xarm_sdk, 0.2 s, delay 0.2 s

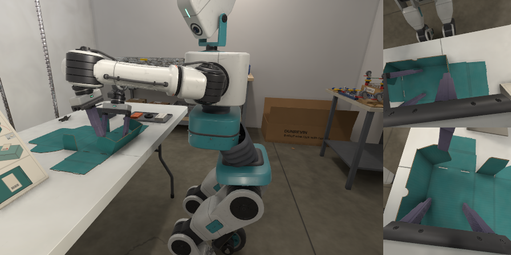R 521 -19 758, 1 38 -92, 100 -2 0, 100. L 493 116 838, -18 -9 -98, 0 100 -9, 0. Base. Camera -34 842 1157, 19 -92 -33, -98 -21 2
right.set_servo_cartesian([520.9, -18.9, 758.2, 180.0, -22.6, 89.1])
right.set_gripper_position(662)
left.set_servo_cartesian([493.4, 115.6, 837.9, -174.8, -10.3, 179.0])
left.set_gripper_position(0)
base.move(0.0, 0.0, 0.0)

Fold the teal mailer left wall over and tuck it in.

right.set_servo_cartesian([516.2, -19.5, 738.4, 180.4, -21.9, 90.1])
right.set_gripper_position(666)
left.set_servo_cartesian([506.8, 146.9, 853.4, -177.8, -6.6, 197.4])
